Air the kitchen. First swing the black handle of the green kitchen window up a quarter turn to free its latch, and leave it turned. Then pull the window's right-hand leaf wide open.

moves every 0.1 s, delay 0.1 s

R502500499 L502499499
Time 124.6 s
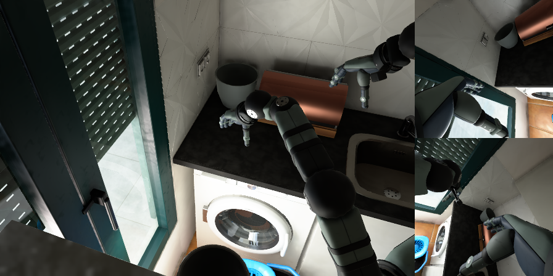C544 R589621417501600500451500587081t513490603i518589604m503590605r489590602e649629389 L527673439500600500549500413081t513510603i518411604m503411605r489410602e562631349

L496503496498500503500t500497501i500503501m500504500r500504500
L486509490496500507500t500493501i500507501m500507500r500507500
L476515485493500512500t500490501i500510501m500510500r500510500
L469519480491500516500t500489500i500511500m500511500r500511500
L465521478490500518500t500489500i500510500m500511500r500511500
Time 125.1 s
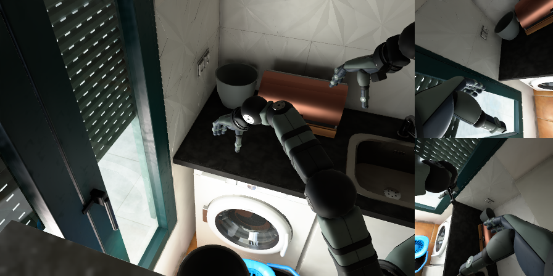C544 R589621417501600500451500587081t513490603i518589604m503590605r489590602e649629389 L519677435488599493549500413071t513502605i518420606m503419605r489418602e562631349

L464522477490500518500t500489500i500510500m500511500r500511500
L463522477490500518500t500497500i500506500r500507500
L463523477490500518500t500491500i500504500m500502500r500505500
L464522478490500518500t500499500i500501500m500501500r500501500
L464522478490500518500t500496500i500503500m500504500r500504500
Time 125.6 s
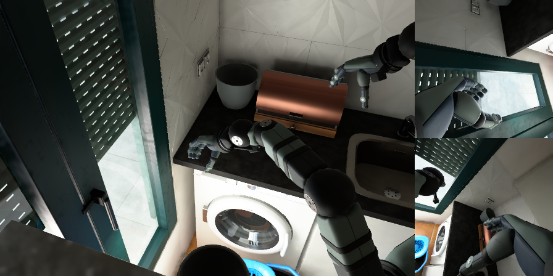C544 R589621417501600500451500587081t513490603i518589604m503590605r489590602e649629389 L498689423458588476549500413047t513490605i518431605m503430605r490431602e562631350

L463522477489500518500t500496500i500503500m500502500r500503500
L463522476489499518500t501484498i500509499m500505499
L463522476490499518500t500499500i500502500m500502500
L463522477490500518500t500493499i500505500m500504500e486517515
L462521477490500518500t499507500i500497500m500500501
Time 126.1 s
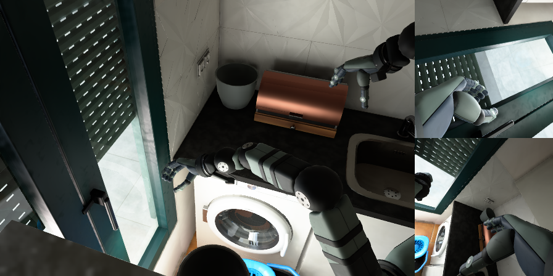C544 R589621417501600500451500587081t513490603i518589604m503590605r489590602e649629389 L477700411433564462550500413034t513482604i518437605m504435605r490434602e559636356

L461521476490500518500i500498500
L461520476490500518500m500499500
L461519476490500518500
L463516477490500518500
L466514479491500516500
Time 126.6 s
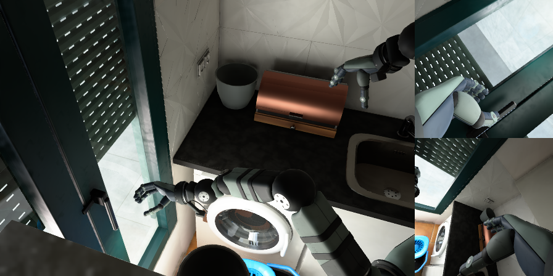C544 R589621417501600500451500587081t513490603i518589604m503590605r489590602e649629389 L455710398418532453550500413040t512487604i518435605m504435605r490434602e551647365

L472510482492500513500
L478506485494500510500
L487502490497500507500
L496500496
hold
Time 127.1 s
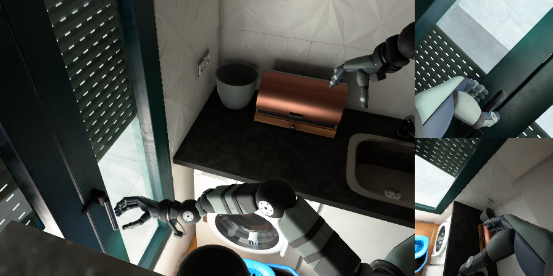C544 R588621417501600500451500587081t513490603i518589604m503590605r489590602e650629389 L442714391414511451550500413040t512487604i518435605m504435605r490434602e544660369

L502498500
R503500500 Lt500500501
L498500498t500496501i500504500m500504500r500504500
L492503495t500495500i500505500m500505500r500505500
L489504493t500495500i500505500m500505500r500505500
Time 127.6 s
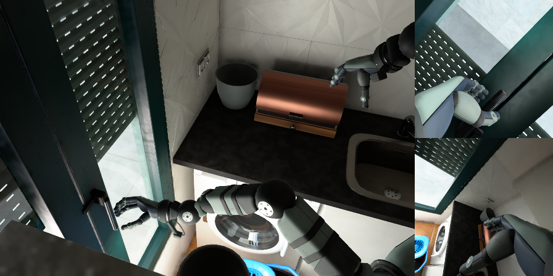C544 R589621417501600500451500587081t513490603i518589604m503590605r489590602e650629389 L442714391414511451550500413037t512486605i518437605m504437605r490436602e544661369

L489503493t500495500i500505500m500505500r500505500
L492501494t500496500i500505500m500505500r500505500
L495500495t500496500i500505500m500505500r500505500
L498499496t500495500i500505500m500505500r500505500
L499499498t500495500i500505500m500505500r500505500
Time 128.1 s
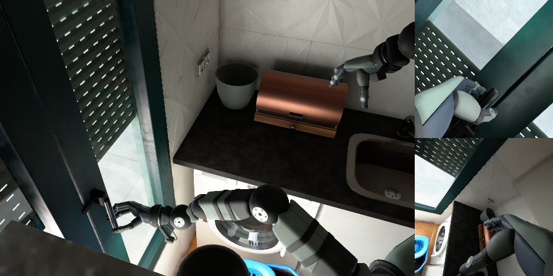C544 R589621417501600500451500587081t513490603i518589604m503590605r489590602e650629389 L436716388414512450550500413023t512479605i518444605m504444605r490443602e540664368

L500498499t500495500i500505500m500505500r500505500
L500499499t500495500i500506500m500505500r500505500
L501498500501500500500t500495500i500501500m500505500r500505500
L503498501502500499500t500495500m500505500r500505500
L504498504506500498500t500495500m500505500r500505500
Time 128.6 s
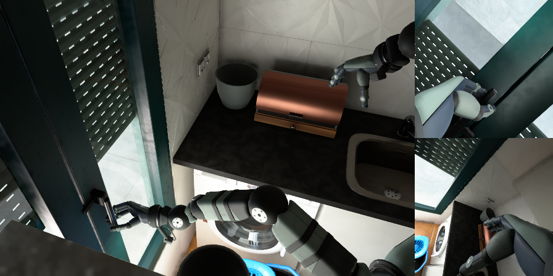C544 R589621417501600500451500587081t513490603i518589604m503590605r489590602e650629389 L435716388414512451550501413009t513472605i518449606m504452606r490451602e540665368

L505498508509501497500t500499500m500506500r500506500
L507497512513501496500t501491497i500506498m500502498r500502499
L508496516516500495500t503477491i499512496m500503497r500504498
L510495520518500494500t505465484i499516494m500505496r501505498
L511493523518501494500t506466483m500506496r501504498e497493491
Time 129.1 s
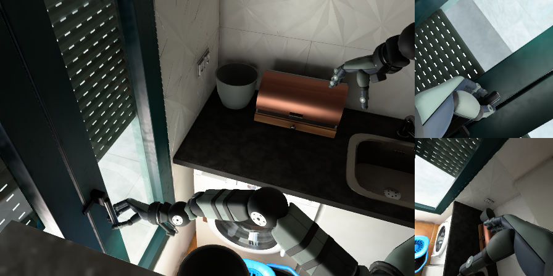C544 R588620416501600501451500587081t513490603i518589604m503590605r489590602e650629389 L436716391416528454551515415007t511473605i517453604m503454605r489454602e539662365

L511491523519501494500t506468484
L510489522519501494500t506470485r501505498
L510488520519501494500t505471486i500513494m501507497r500504498
R502500499 L509487518519501493500
L509486517519500493500
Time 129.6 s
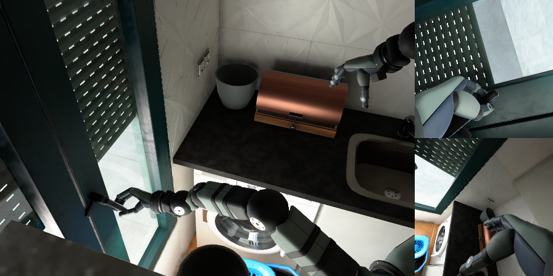C544 R589620417501600500451500587081t513490603i518589604m503590605r489590602e650629389 L440713400420551467553534423005t512471604i517453604m503454605r489454602e538658360

L509485517519500494500
L509483517519501494500
L509482516520501494500
L509481515520500494500
L508480514519500494500
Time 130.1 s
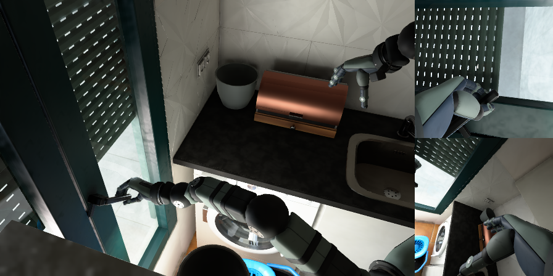C544 R588620417501600500451500587081t513490603i518589604m503590605r489590602e650629389 L442708407428568487559551437005t512471604i518453604m503455605r489454602e537654353

L508479513519500494500
L507479511519500494500
L507478510519501494500
L506477508520501494500
L506476507520500494500
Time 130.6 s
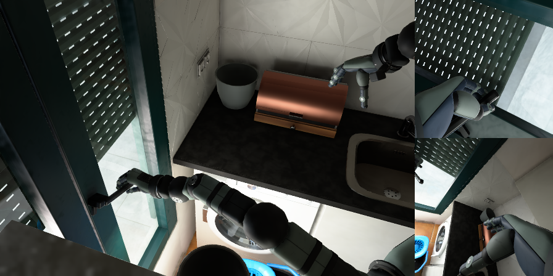C544 R588620417501600500451500587081t513490603i518589604m503590605r489590602e650629389 L444701412436576510566561455004t512471604i518453604m503455605r489454602e535652346

L505476505519500494500
L505477504518500495500
R505500499 L504478503517500495500
L509481501513498496500
L518483498508496498500
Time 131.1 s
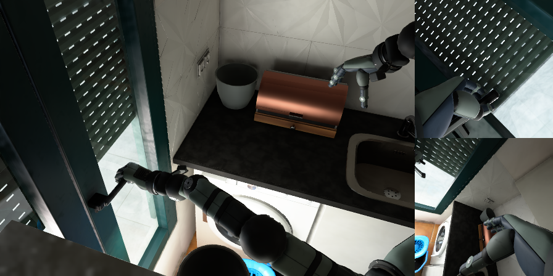C544 R588620417501600500451500587081t513490603i518589604m503590605r489590602e650629389 L445693414445576533573564475004t512471604i518453604m503455605r489454602e533651338

L532488496504491500500
R506500499 L545490496502487500500
L556492497501483500500
L563491500500481501500
L566492504499480501500t506471486r501506498
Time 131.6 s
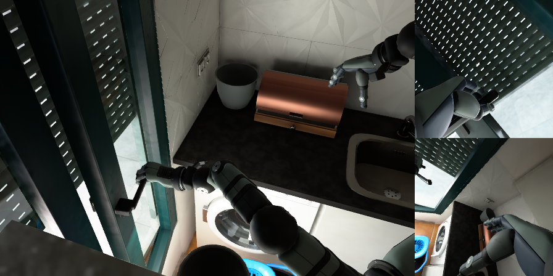C544 R588620417501600500451500587081t513490603i518589604m503590605r489590602e650628389 L462691412440576526577563494004t512470604i518452604m503454605r489453602e538645339

L565492508500479501500e546493560
L560493511500480501500e557496563
L555493513500481501500e561502558
L545493513500484501500e552508547
L535494511500488501500e540512536
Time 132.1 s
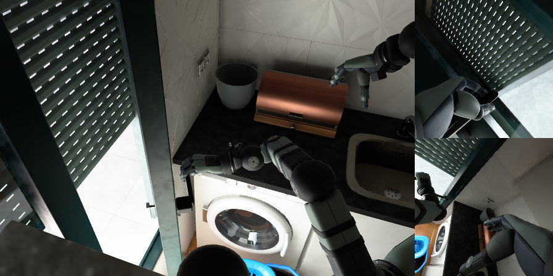C544 R589620417501600500451500587081t513490603i518589604m503590605r489590602e650629389 L488691415435575506575564517004t513470604i518453604m503455605r489454602e561641366

R502500498 L522494506500492501500e525510522
L510494502e512506511
Le503503505
hold
Lt504472487i499512495m500505497r501505498
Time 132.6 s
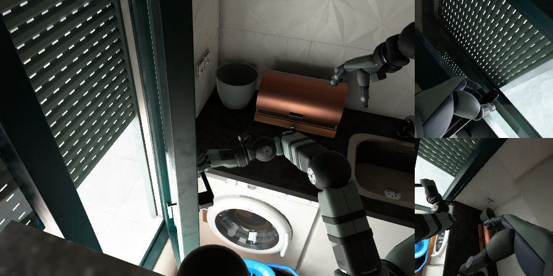C544 R589621417501600500451500587081t513490603i518589604m503590605r489590602e649629389 L498691419434575498572564525004t513471604i518453604m503455605r489455602e572644375

L502496498t502486495i499506498m500502499r501502499
L504495498t501500500i500500501m501500500r500500499e505500502
L505494498t500501500i500499500m500499500r500499500e508499502
L505494499e509500503
L505495499t500498499i500499499m500499499r500499500e507501503
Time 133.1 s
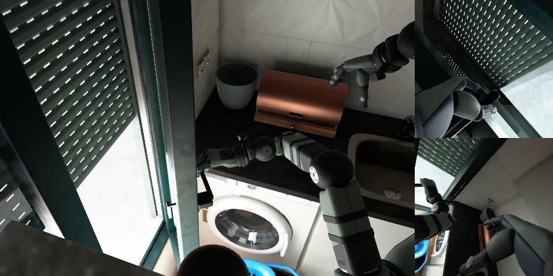C544 R588621417501600500451500587081t513490603i518589604m503590605r489590602e650629389 L498690419434575498572565525009t513475605i518452605m504454605r489454602e574644375

Lt500498499i500498500m500498500r500498500e507501502
L505496499t500500499i500494500m500494500r500493500
L506495499t500503499i500489501m500488500r500490499e508500502
L508493498t500507499i500486501m500488500r500487500e512498502
L512491498t500510499i500486501m500488500e517497501
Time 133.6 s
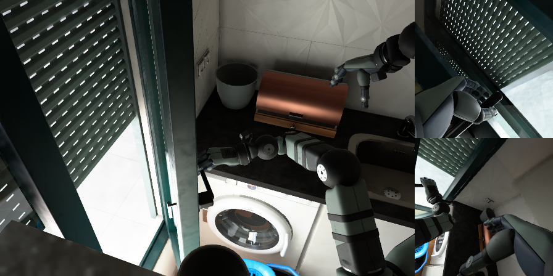C544 R589621417501600500451500587081t513490603i518589604m503590605r489590602e649629389 L499688419434575498572565526023t513480605i518443605m503445605r489446602e578643376

L522490497502500498500t500511499i500488500m500488500r500487500e520491495
L534488495505501497500t500511500i500488500m500488500r500487500
L543493490508502495500t500510500i500488500m500487500r500488500e525480480
L548505484508502492500t500511501i500488500m500488500r500488500e526480477
L544521479507501490500t500511500i500489500m500488500r500488500
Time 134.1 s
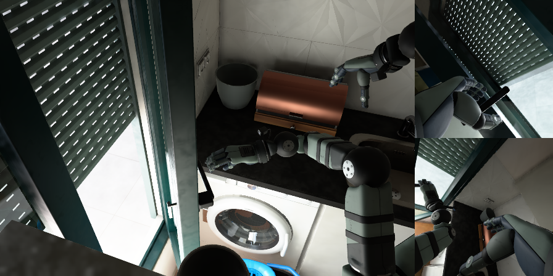C544 R589621417501600500451500587081t513490603i518589604m503590605r489590602e650629389 L515685416438578505576559529057t512494604i518423606m503427605r489427602e589636370

L534535477506500488500t500511500i500490499m500489500r501490500
L522545477506500487500t500511499i500493499m500489500r501491500
L514550477506499486500r500493500
L508552477507499487500r500494500
L504552477507499489500
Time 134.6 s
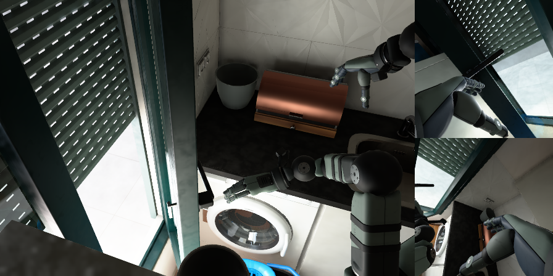C544 R589621417501600500451500587081t513490603i518589604m503590605r489590602e649629389 L529706405456588515586537535081t512510603i518412605m503411605r490412603e588630362

L500552476508499491500
L497551476509499493500
L492551475511499496500
L487551475512499499500
L482549475514500502500
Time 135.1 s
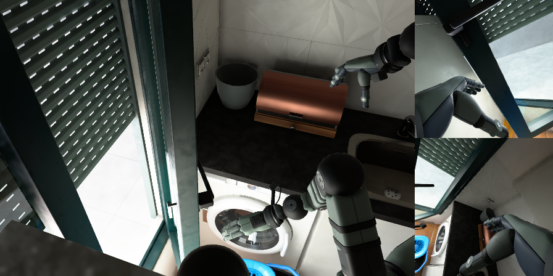C544 R589621417501600500451500587081t513490603i518589604m503590605r489590602e649629389 L527733393467590529589520540081t512511603i518412605m503411605r490409603e573635365

L478547476515500504500e471550533
L473544476516501506500
L468541477517502508500
L463538479518503508500e487578531
L460535483518503508500e487579520
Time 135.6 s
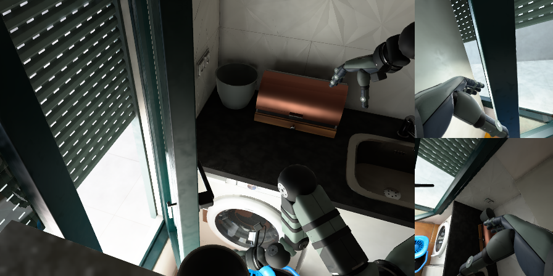C544 R589621417501600500451500587081t513490603i518589604m503590605r489590602e649629389 L512756382460575553588516544081t512511603i518412605m503411605r490409603e559663382

L460530494517503507500
L462525508515503505500e474540489
L471516523513503503500
L485507532510502501500
L507499529507502497500
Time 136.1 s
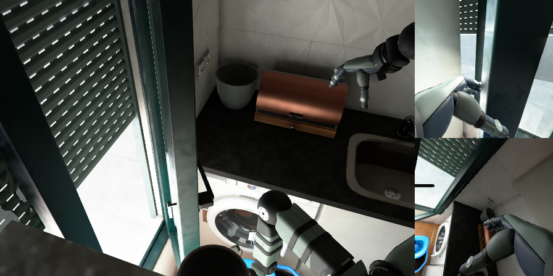C544 R588621417501600500451500587081t513490603i518589604m503590605r489590602e649630389 L493769385458555573589511543081t512511603i517410604m503411605r490409603e549690384

L528495522504503493500
L544494519501504490500i502504502
L552494519500505488500
R502501500 L555493518500505487500
L556493518500506486500
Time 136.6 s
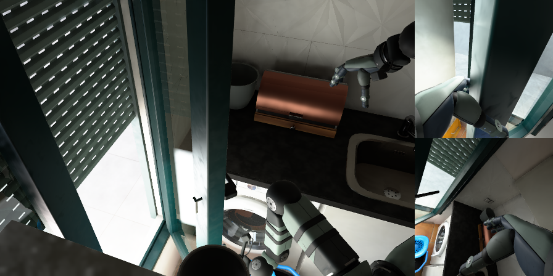C544 R589621418501600500451500587081t513490603i518589604m503590605r489590602e649630389 L510767395471556578592495539081t512511603i518411604m503411605r490409603e554682386

L555493520500506486500
R502499498 L554494523500506487500e520470501
L552494527499507488500e518472498
L551495530499507489500i499501500
L549495532500507490500
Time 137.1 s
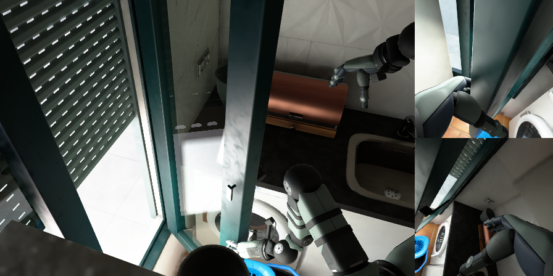C544 R589621417501600500451500587081t513490603i518589604m503590605r489590602e649629389 L537765407493560579592473529081t512511603i518409604m503409605r490409603e564667387

L546496534501508491500i499503501
R502500499 L539497533501508493500i499504501m500502500
L533497530501507494500i500504502
L527498526502506495500
L522498522502505496500i500503501
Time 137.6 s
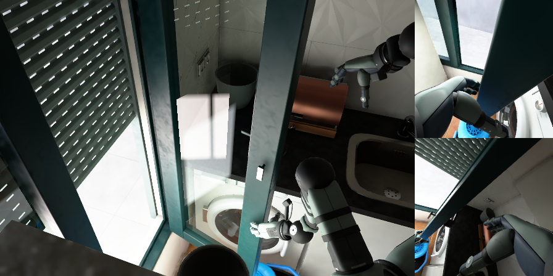C544 R589621417501600500451500587081t513490603i518589604m503590605r489590602e649629389 L558763424511559580590461517081t512511603i517411604m503411605r490409603e570660386

L517499518501504498500m500499500
L514498515501504498500
L510499510
L505499505i500501500
Li501500500
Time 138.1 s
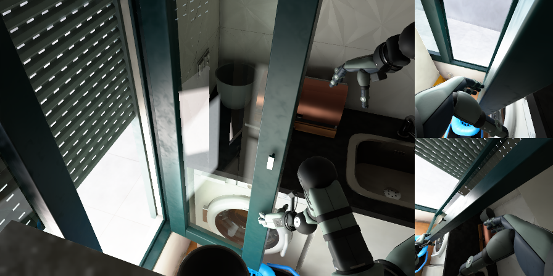C544 R589621417501600500451500587081t513490603i518589604m503590605r489590602e649629389 L565763432518557580589457511081t512511603i517413605m503410605r490409603e571660386

Li500498499
hold
Li500498500
hold
L501499498
hold
